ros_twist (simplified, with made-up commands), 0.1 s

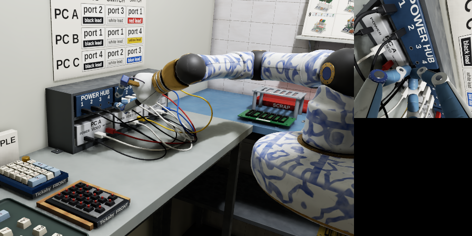R 607 127 127, 88 2 -48, 32 -77 55, 2, tips 0 -12 146, 1 1 144, -11 7 146. Base. Camera -35 862 383, 50 -82 -29, -84 -54 6

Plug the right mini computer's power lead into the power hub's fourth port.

twist: {linear: {x: 0.014, y: -0.002, z: 0.004}, angular: {x: 0.00, y: 0.00, z: 0.00}}
gripper: {position: 0.000}
thumb: {thumb_x: 0.000, thumb_y: 0.000, thumb_z: 0.000}
index: {index_x: 0.000, index_y: 0.000, index_z: 0.000}
middle: {middle_x: 0.010, middle_y: 0.000, middle_z: 0.000}
cmd_vel: {linear: {x: 0.000, y: 0.000}, angular: {z: 0.00}}
